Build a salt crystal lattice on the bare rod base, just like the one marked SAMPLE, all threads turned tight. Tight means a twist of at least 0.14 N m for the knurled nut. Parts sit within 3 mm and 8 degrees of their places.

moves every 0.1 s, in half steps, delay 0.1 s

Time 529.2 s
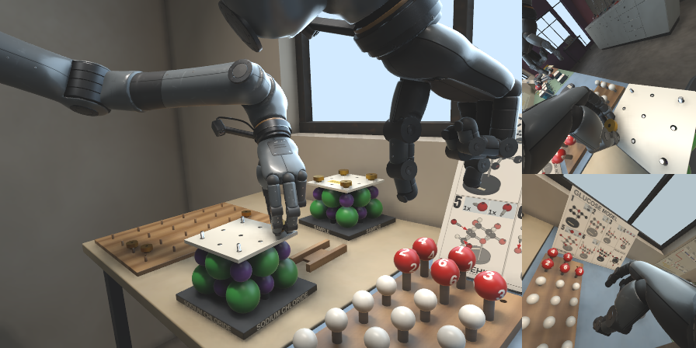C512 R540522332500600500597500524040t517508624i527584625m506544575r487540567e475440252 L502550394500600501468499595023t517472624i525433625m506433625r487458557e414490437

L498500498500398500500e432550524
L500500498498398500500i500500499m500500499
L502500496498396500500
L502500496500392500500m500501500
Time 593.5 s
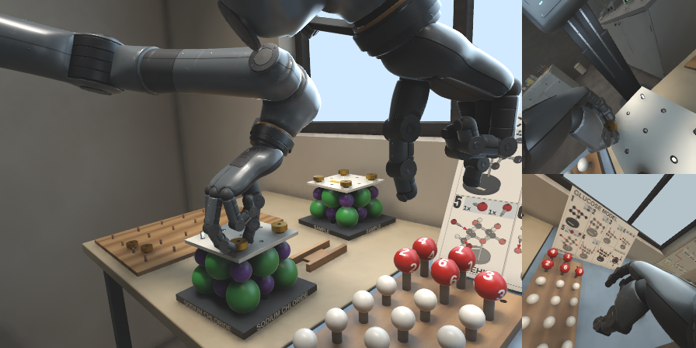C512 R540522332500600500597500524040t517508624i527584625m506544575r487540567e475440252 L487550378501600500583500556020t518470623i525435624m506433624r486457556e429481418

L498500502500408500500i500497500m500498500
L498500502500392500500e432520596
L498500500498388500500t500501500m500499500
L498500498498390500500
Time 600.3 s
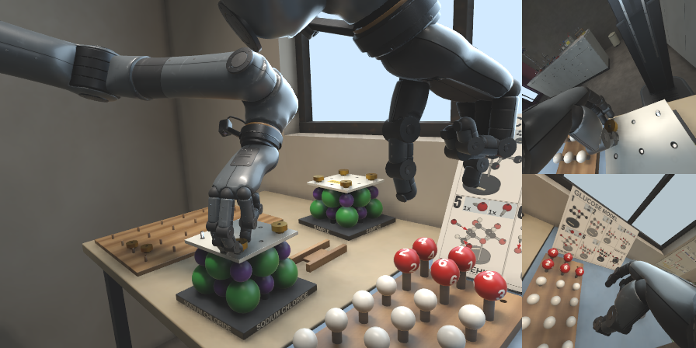C512 R540522332500600500597500524040t517508624i527584625m506544575r487540567e475440252 L487550378500600501540500592025t516472623i526429624m506431624r486457556e421484432

L500500500500462498500m500501500
L500500500500462500500t500501500r500500501
L500500500500462500500t500503500r500501503e472498529
L498502502500442500500
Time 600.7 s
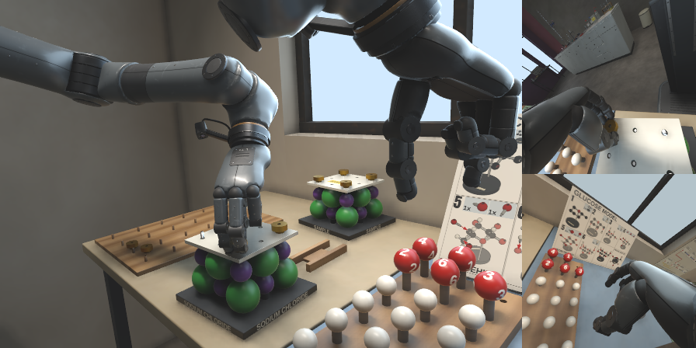C512 R540522332500600500597500524040t517508624i527584625m506544575r487540567e475440251 L487550378500600500510500599024t516472623i526431624m506432624r486457556e414486439

L498502502502420500500t500502501m500499501r500501505
L496502500500408500500t501502501r500501505e439518542
L496500498498406498500r500501505e440540525
L498500496500406498500t501497500i500499500m500503500r500501505
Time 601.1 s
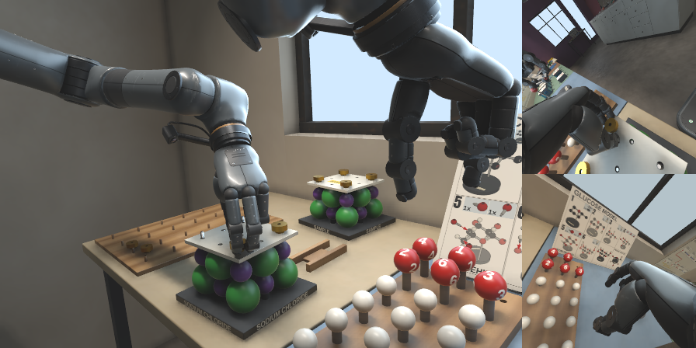C512 R540522332500600500597500524040t517508624i527584625m506544575r487540567e475440251 L487550378499600501458498591027t516475623i526431625m506431624r487459562e405487447

L500500496500402498500t500495500m500505500e455572486
L502500496500400498500m500505500
L502498498500412498500t500496500m500500499
L500498500502436498500t500498500i500501500m500502499
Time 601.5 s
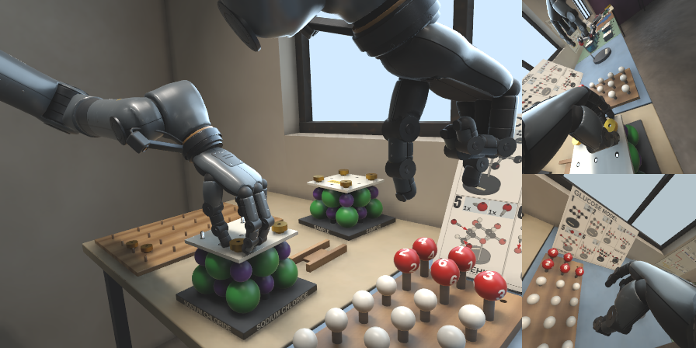C512 R540522332500600500597500524040t517508624i527584625m506544575r487540567e475440251 L486550377499600500408499540023t517472623i526430625m506434625r487460567e395501445

L500500500502464500500t501491497i500505499m500505498r500500498
Lt502485495i499508498m500508497r500500497
Lt502487496
Lt502486496r500500497
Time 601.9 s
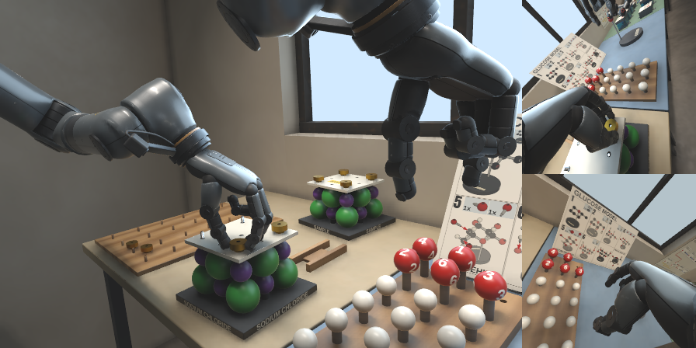C512 R540522332500600500597500524040t517508624i527584625m506544575r487540567e475440251 L486550377499600500401500510018t517469623i525433624m506436624r487460565e394507440

Lt502482494i499507498m500508497r500500497
L500500500500510500500t502486496i500505499m500506498r500500497
L500500500500522500500t502484495i500506499m500507498r500500497
L502498500500534500500t502486496i500505499r500500497
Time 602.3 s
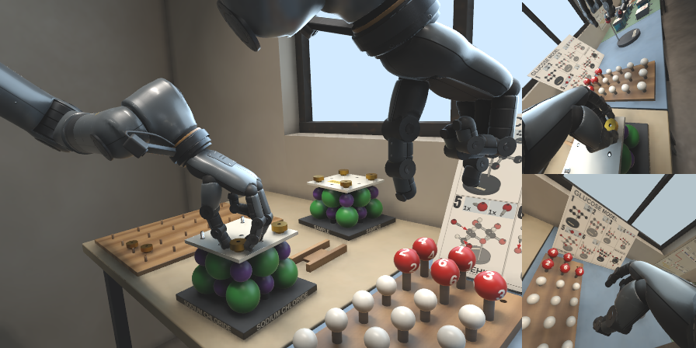C512 R540522332500600500597500524040t517508624i527584625m506544575r487540567e475440251 L486550378500600500401500516017t517469623i525433624m506436624r487460561e394507440

L502500500500544500500
L500500500500550498500t502484495i500506499r500499498
L500500498500552498500t501481494i499507498m500508497
L500500498500552500500t501483494m500507497r500499499
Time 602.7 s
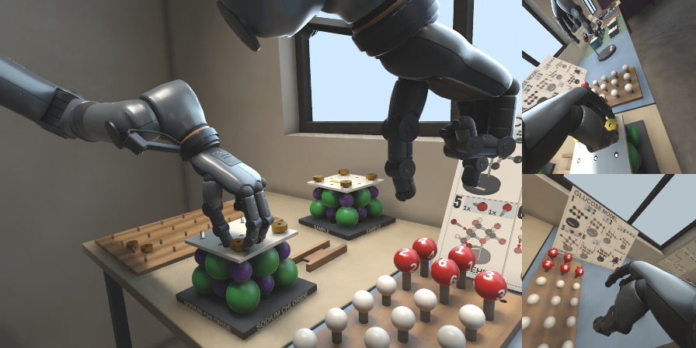C512 R540522332500600500597500524040t517508624i527584625m506544575r487540567e475440251 L486550378500600501412500547017t517469623i525433624m506437624r487459558e395501445

L500498500498552502500t501482494m500508497r500499499
L500498500498550502500t502479493i499508498m500509496r500499499e529450509
L500500500500550500500t502479492i499509498m500510496r500499499
L500500500500552500500t502477491i499511497m500512495r500499499
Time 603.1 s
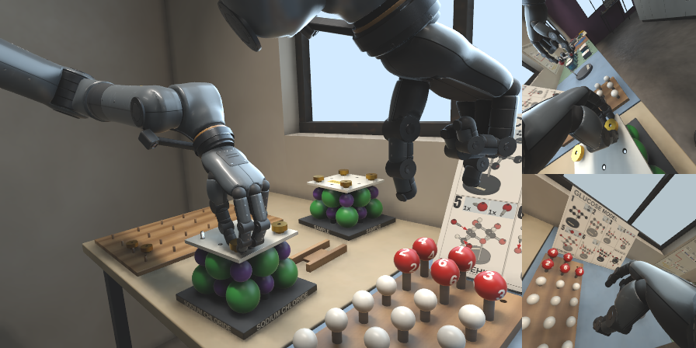C512 R540522332500600500597500524040t517508624i527584625m506544575r487540567e475440251 L487550378500600500436500577017t517468623i525433624m506437624r487458557e400491448

L500498498500552500500
L500498498500552500500
L500498498500552500500
L500498498500552500500
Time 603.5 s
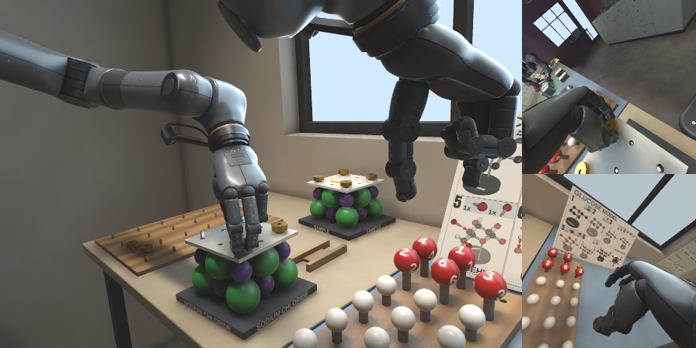C512 R540522332500600500597500524040t517508624i527584625m506544575r487540567e475440251 L487550378500600500469500595016t517468623i525433624m506437624r486457556e406486446

L500498498500552500500t502480493i499510497m500510496
L498498498500552500500t501479492i499511497m500511496
L498498498500550500500t500477492
L498498498500538500500
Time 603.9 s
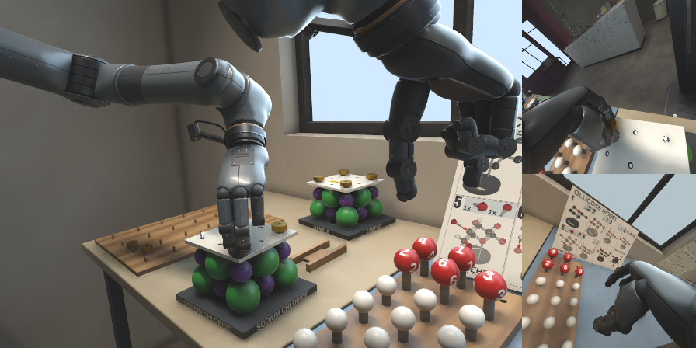C512 R540522332500600500597500524040t517508624i527584625m506544575r487540567e475440251 L487550378501600500507500600016t519468623i525433624m506438624r486457556e413486440

L496498498500524500500
L496498498502520500500
L498498500500498500500
Lt497478491
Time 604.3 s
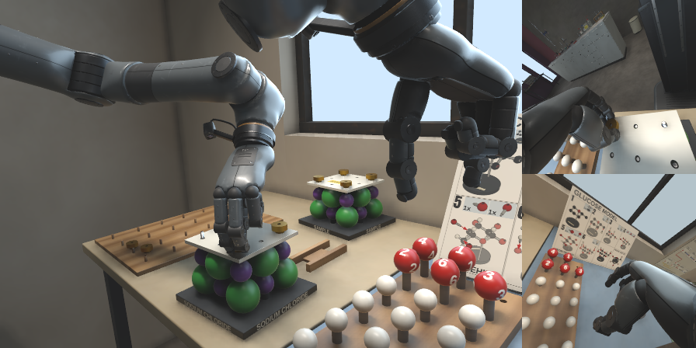C512 R540522332500600500597500524040t517508624i527584625m506544575r487540567e475440251 L487550378501600500524500597015t520468623i525433624m506439624r486457556e417486436

hold
hold
hold
L498498498500506500500
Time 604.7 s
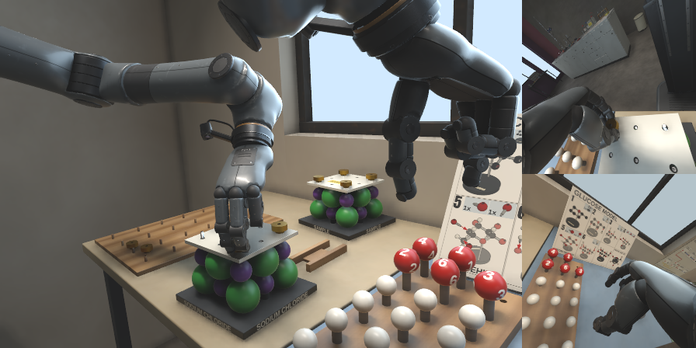C512 R540522332500600500597500524040t517508624i527584625m506544575r487540567e475440251 L487550378501600499519501598016t519468623i525433624m506438624r486457556e416486436

L496498498500510500500t496478492
L496498498500514500500
L496498498500514500500
hold
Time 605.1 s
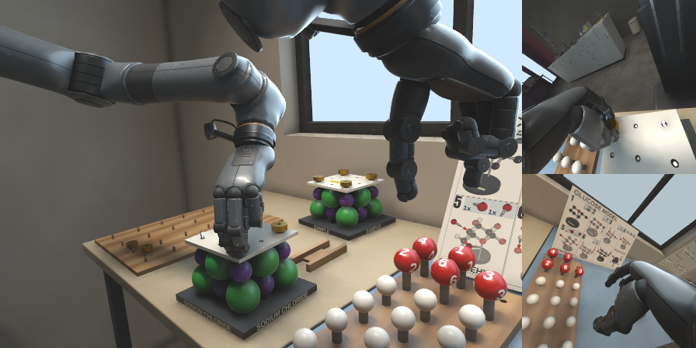C512 R540522332500600500597500524040t517508624i527584625m506544575r487540567e475440251 L487550378501600499526501597016t518468623i525433624m506438624r486457556e417486435

hold
L498498500500500500500
hold
hold
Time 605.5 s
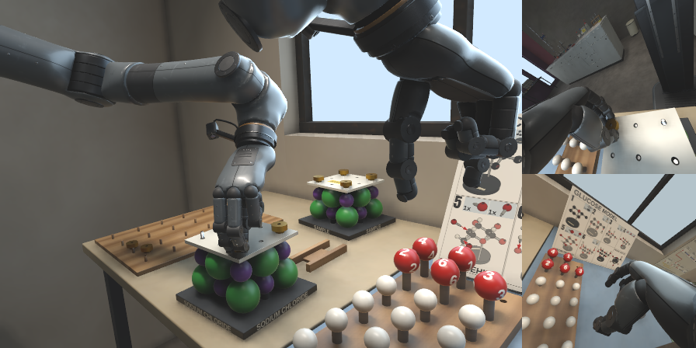C512 R540522332500600500597500524040t517508624i527584625m506544575r487540567e475440251 L487550378501600499527501596016t518468623i525433624m506438624r486457556e417486435

hold
L498500500500500500500
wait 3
Lt497479492m500510495
L496498498500500500500t498490497i500505499m500505498
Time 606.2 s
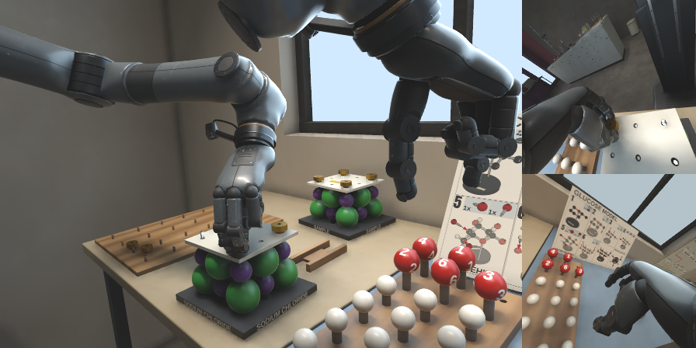C512 R540522332500600500597500524040t517508624i527584625m506544575r487540567e475440251 L487550378501600499526501596016t517468623i525433624m506438624r486457556e417486435

L496498498502498500500t500501500i500499500m500500501
L494498499m500499500
Lt500501500i500498500m500498500
Lt500501500i500498500m500497500
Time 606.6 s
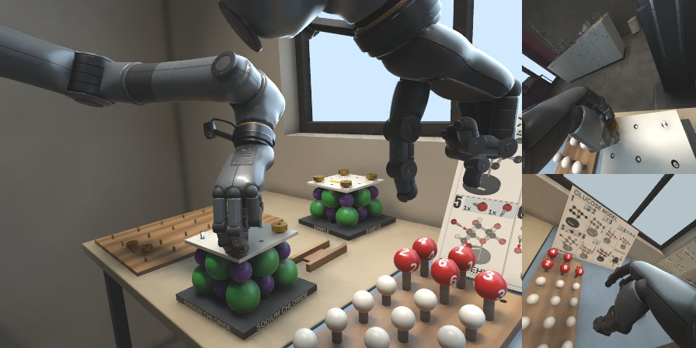C512 R540522332500600500597500524040t517508624i527584625m506544575r487540567e475440251 L487550378501600500525500597020t518471623i525432624m506437625r486457556e417486435

L496500500t500502500i500497500m500497500
Lt499509499i501493500m500490499r500502504
Lt499510500m500489499r500503506
Lt499506500i500497500m500492499r500502507
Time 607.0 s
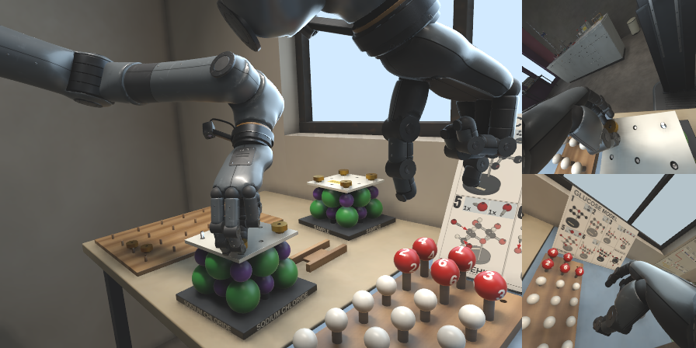C512 R540522332500600500597500524040t517508624i527584625m506544575r487540567e475440251 L487550378501600500525500597032t517476623i526426624m506430624r487459558e417486435

L500496500i500501500m500499500r500501506
L498482502r500500504
L495462507r500500503
L480446522
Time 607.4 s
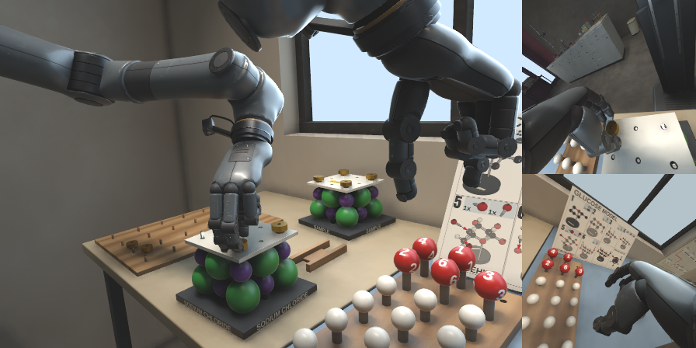C512 R540522332500600500597500524040t517508624i527584625m506544575r487540567e475440251 L486547378501600500525500597038t517480623i526426624m506426624r487460565e417486436

L463446539500502500500
L445474559500508502500
L434508572498514502500e442496551
L429528579498514502500
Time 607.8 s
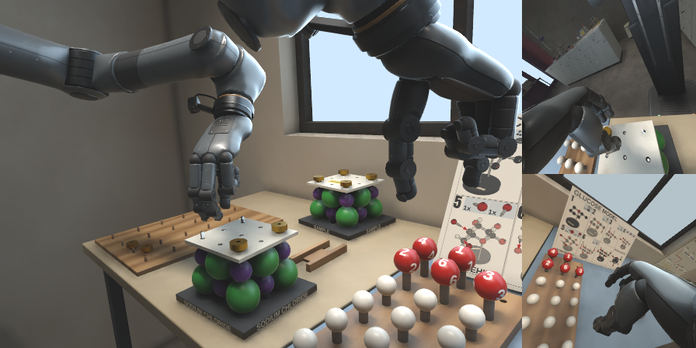C512 R540522332500600500597500524040t517508624i527584625m506544575r487540567e475440251 L477539387501600500529500596037t516480623i526426624m506426624r487460567e410483445

L429534579500512502500
L428536577500512502500
L428536575500512500500
L428534575500512500500e434494530
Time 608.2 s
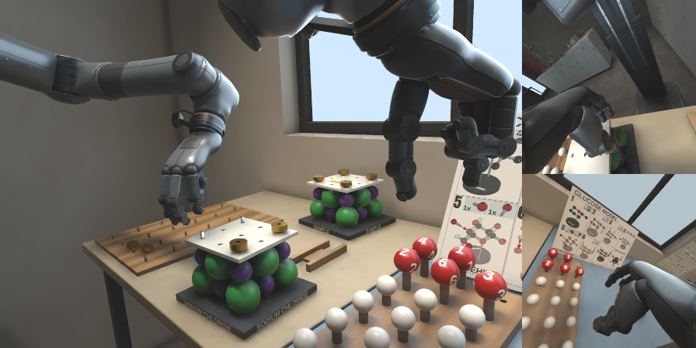C512 R540522332500600500597500524040t517508624i527584625m506544575r487540567e475440251 L462547404501600499538501593037t516480623i526426624m506426624r487460567e395484454

L428534577500512502500
L430534576500512502500
L430536574502510502500
L430534574502510502500
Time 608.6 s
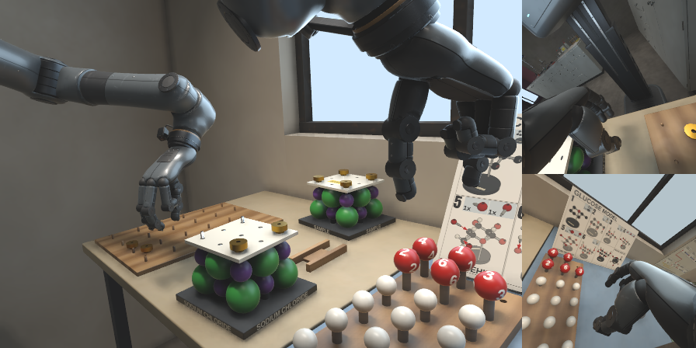C512 R540522332500600500597500524040t517508624i527584625m506544575r487540567e475440251 L447554420501600499546501589037t516480623i526426624m506426624r487460567e381483460

L430532574500512500500e445486513
L430532576500512500500e449484511
L428534577500510502500e452488506
L432534572502510502500
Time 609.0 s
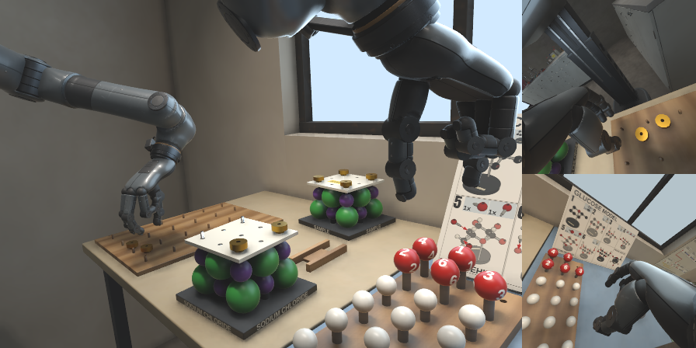C512 R540522332500600500597500524040t517508624i527584625m506544575r487540567e475440251 L431561437500600499553500585037t516480623i526426624m506426624r487460567e368481463

L438532566502510500500
L458532546500508500500
L478532524
L491522509
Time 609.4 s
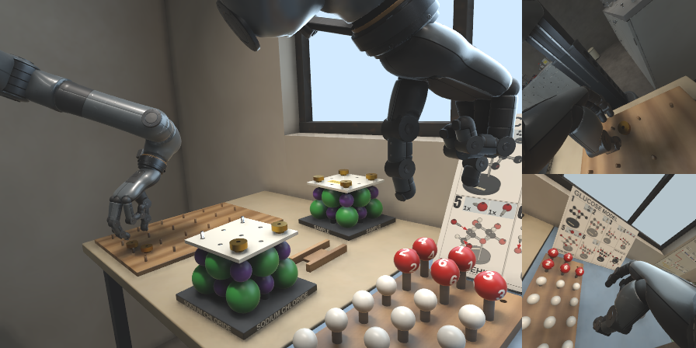C512 R540522332500600500597500524040t517508624i527584625m506544575r487540567e475440252 L420568449500600499558501581037t516480623i526426624m506426624r487460567e360480463

hold
hold
hold
hold
hold
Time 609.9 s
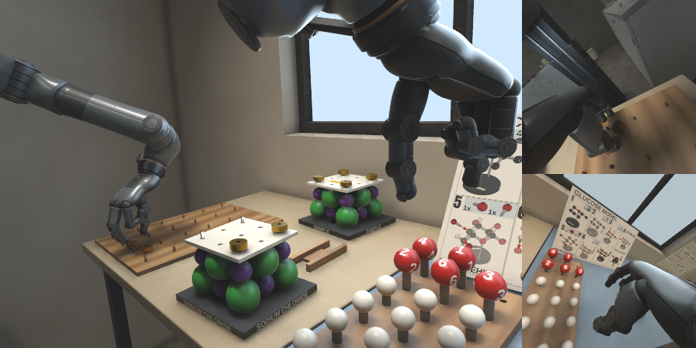C512 R540522332500600500597500524040t517508624i527584625m506544575r487540567e475440252 L419570449500600499558501581037t516480623i526426624m506426624r487460567e360481463

L502500500
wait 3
L498500500
L496502502
L492504503502500500500
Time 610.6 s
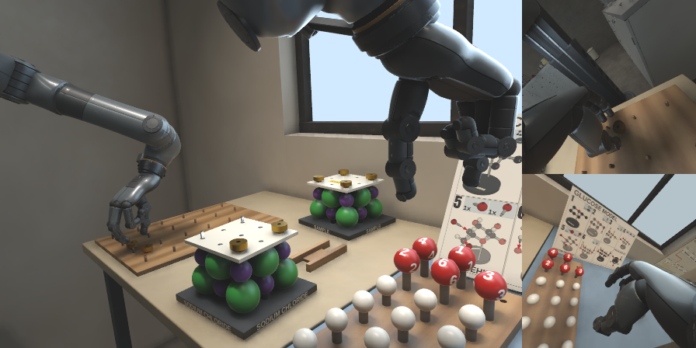C512 R540522332500600500597500524040t517508624i527584625m506544575r487540567e475440252 L419570449500600500558500581037t516480623i526426624m506426624r487460567e361481463

L490504503
L492506503
L496508502
L498510502
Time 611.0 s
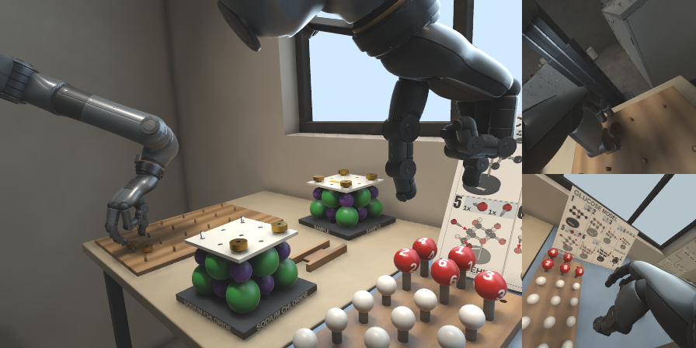C512 R540522332500600500597500524040t517508624i527584625m506544575r487540567e475440252 L418571450500600500558500581037t516480623i526426624m506426624r487460567e359481463

L500512500500502500500
L500512500
L500510500
L500510500
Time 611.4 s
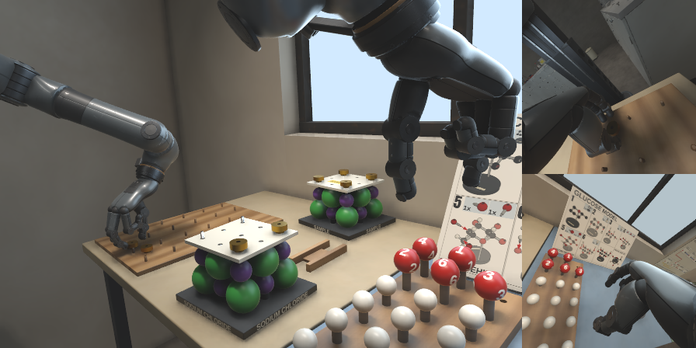C512 R540522332500600500597500524040t517508624i527584625m506544575r487540567e475440252 L418574450500600500559500581037t516480623i526426624m506426624r487460567e360482462

L500510500
L500510500
L500510500
L500500500
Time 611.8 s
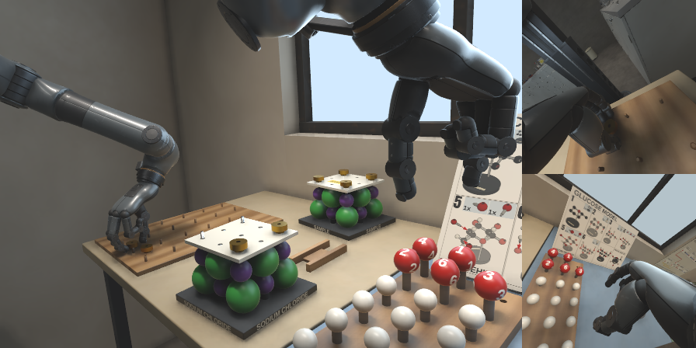C512 R540522332500600500597500524040t517508624i527584625m506544575r487540567e475440252 L418576450500600500559500581037t517480623i526426624m506426624r487460567e361483462

Lt500498500
L500500500t501494499i500502500m500502500r500500498
Lt501490498i500504499m500504499r500500497
Li500505499m500505499
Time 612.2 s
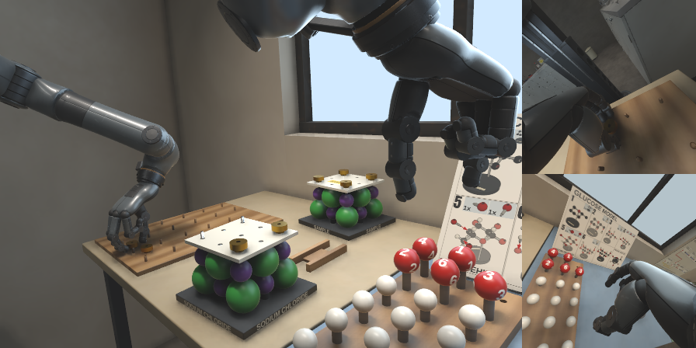C512 R540522332500600500597500524040t517508624i527584625m506544575r487540567e475440252 L418576450500600500559500581035t517478623i526427624m506427624r487460566e361483462

Lt500494499r500500497
Lt499504502i500499501m500500501r500500503
Lt499502502i500501501m500502501
L500498500t500501501m500503501
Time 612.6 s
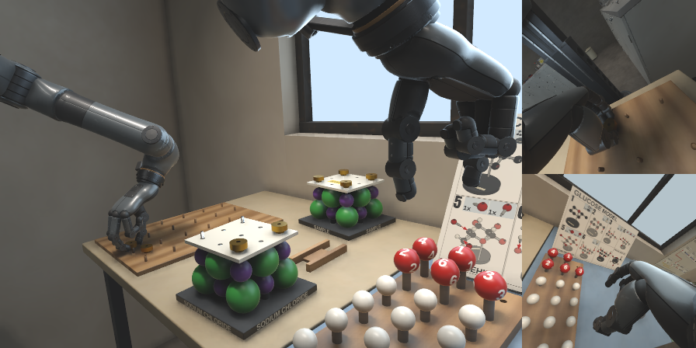C512 R540522332500600500597500524040t517508624i527584625m506544575r487540567e475440252 L418576450500600500559500581024t517471622i526431624m506431623r487460563e361483462

Lt500497500i500504500m500504500
Lt500496500i500504500m500505500
Li500504500m500505500
Lt500501500i500499500m500500499
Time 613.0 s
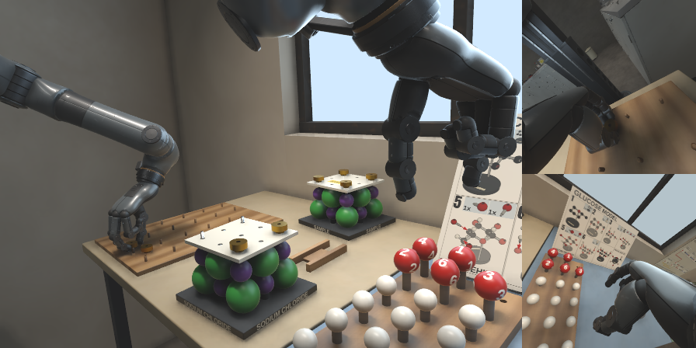C512 R540522332500600500597500524040t517508624i527584625m506544575r487540567e475440252 L418575450500600500559500581021t517472623i525433624m506434624r487460567e360483462

Lt500496499i500501500m500501499r500500499
Lt501492498i500503499m500502499r500500497
Lt501490497i500504499m500504499
Lr500500497
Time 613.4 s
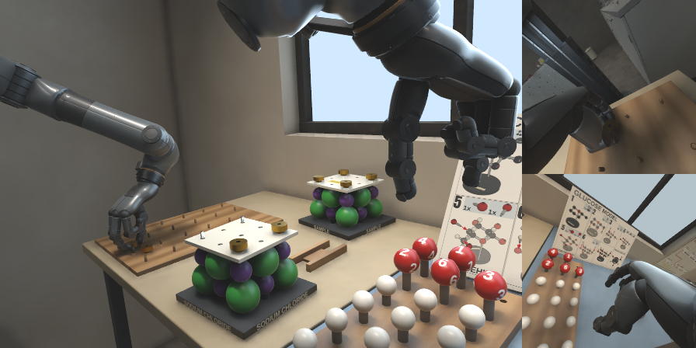C512 R540522332500600500597500524040t517508624i527584625m506544575r487540567e475440252 L418575450500600500559500581020t517471623i525433625m506434624r487460566e360483462

Lt501491498i500505499m500505498r500500497
Lr500500497
Lr500500497
hold
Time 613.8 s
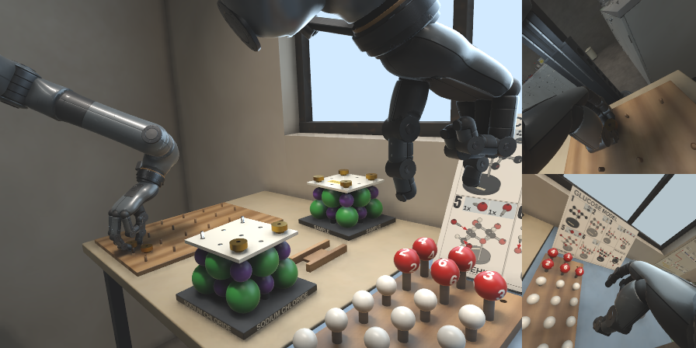C512 R540522332500600500597500524040t517508624i527584625m506544575r487540567e475440252 L418575450500600500559500581019t517470623i525433625m506435624r487460562e360483462

Lr500499497
hold
hold
L502482498r500499498
